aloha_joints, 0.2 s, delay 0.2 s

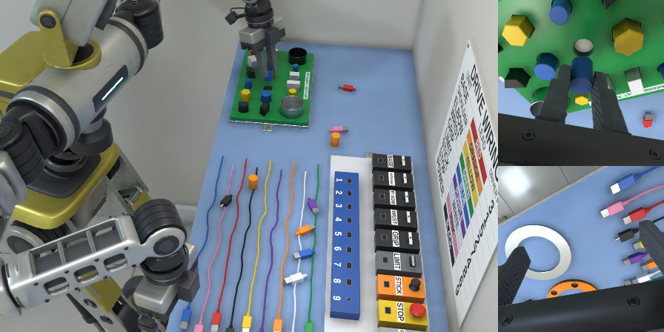R joints 101 72 -91 115 -83 97 -136, 381 -315 982, 0 0 -100, 0 100 0, 110. L joints 93 117 -93 127 92 -78 -14, 267 444 927, 22 -10 -97, 41 91 0, 22. Torso joints 378. Base. Camera 680 -759 1800, -26 68 -69, 93 36 0
[1.624, 2.037, -1.615, 2.219, 1.614, -1.353, -0.241, 0.20, 1.764, 1.251, -1.592, 2.007, -1.446, 1.692, -2.379, 1.00, 0.378, 0.000, 0.000, 0.000]

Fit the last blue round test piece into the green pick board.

[1.588, 2.032, -1.690, 2.215, 1.563, -1.257, -0.243, 0.00, 1.764, 1.251, -1.592, 2.007, -1.446, 1.692, -2.380, 1.00, 0.378, 0.000, 0.000, 0.000]
